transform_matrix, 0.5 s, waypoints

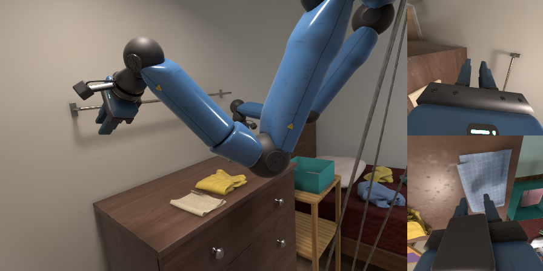R 599 -166 257, 0 -8 -100, 6 -100 8, 39. L 494 542 508, 81 12 -58, 59 -15 79, 22. Base. Camera -78 763 558, 70 -69 -18, -71 -70 -10
right matrix: 0.998 0.060 -0.001 0.599 0.060 -0.995 -0.075 -0.166 -0.006 0.075 -0.997 0.257; gripper: 0.039
left matrix: -0.005 0.589 0.808 0.494 0.982 -0.151 0.116 0.542 0.191 0.794 -0.577 0.508; gripper: 0.022
base: 0.000 0.000 0.000

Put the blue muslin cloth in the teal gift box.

right matrix: 0.997 0.071 -0.003 0.606 0.071 -0.995 -0.076 -0.152 -0.008 0.075 -0.997 0.251
left matrix: -0.004 0.589 0.808 0.493 0.982 -0.151 0.115 0.542 0.190 0.794 -0.577 0.508
